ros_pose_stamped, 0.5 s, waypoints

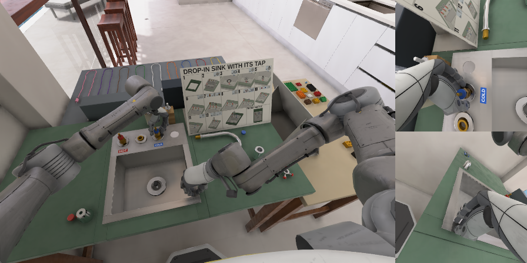R 366 -57 870, 0 0 -100, 21 98 0, 5, tips 17 40 134, 26 61 136, 7 61 135, -11 44 71. L 661 59 895, -25 33 -91, -56 72 42, 33, tips 14 -26 134, 25 -75 135, 6 -75 136, -11 -43 71. Base. Head -12 50. Camera 130 -17 1496, 63 -13 -77, -21 -98 0
right_pose: {position: {x: 0.3664, y: -0.0570, z: 0.8698}, orientation: {x: 0.107, y: 0.994, z: -0.002, w: 0.002}}
right_gripper: {position: 0.0048}
right_thumb: {thumb_x: 0.0168, thumb_y: 0.0401, thumb_z: 0.1343}
right_index: {index_x: 0.0256, index_y: 0.0611, index_z: 0.1359}
right_middle: {middle_x: 0.0072, middle_y: 0.0612, middle_z: 0.1351}
right_ring: {ring_x: -0.0110, ring_y: 0.0438, ring_z: 0.0709}
left_pose: {position: {x: 0.6612, y: 0.0586, z: 0.8947}, orientation: {x: 0.316, y: -0.924, z: -0.204, w: 0.068}}
left_gripper: {position: 0.0334}
left_thumb: {thumb_x: 0.0145, thumb_y: -0.0258, thumb_z: 0.1344}
left_index: {index_x: 0.0253, index_y: -0.0753, index_z: 0.1352}
left_middle: {middle_x: 0.0064, middle_y: -0.0755, middle_z: 0.1356}
left_ring: {ring_x: -0.0107, ring_y: -0.0432, ring_z: 0.0712}
base: {forward: 0.0000, left: 0.0000, turn_left: 0.000}
head: {pan: -0.210, tilt: 0.872}

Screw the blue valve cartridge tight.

right_pose: {position: {x: 0.3666, y: -0.0574, z: 0.8652}, orientation: {x: 0.108, y: 0.994, z: 0.000, w: 0.002}}
right_gripper: {position: 0.0067}
right_thumb: {thumb_x: 0.0167, thumb_y: 0.0378, thumb_z: 0.1354}
right_index: {index_x: 0.0256, index_y: 0.0610, index_z: 0.1359}
right_middle: {middle_x: 0.0072, middle_y: 0.0613, middle_z: 0.1351}
right_ring: {ring_x: -0.0110, ring_y: 0.0438, ring_z: 0.0710}
left_pose: {position: {x: 0.6621, y: 0.0592, z: 0.8942}, orientation: {x: 0.237, y: -0.947, z: -0.209, w: 0.051}}
left_gripper: {position: 0.0085}
left_thumb: {thumb_x: 0.0153, thumb_y: -0.0323, thumb_z: 0.1337}
left_index: {index_x: 0.0264, index_y: -0.0705, index_z: 0.1354}
left_middle: {middle_x: 0.0064, middle_y: -0.0683, middle_z: 0.1355}
left_ring: {ring_x: -0.0106, ring_y: -0.0432, ring_z: 0.0713}
head: {pan: -0.212, tilt: 0.870}
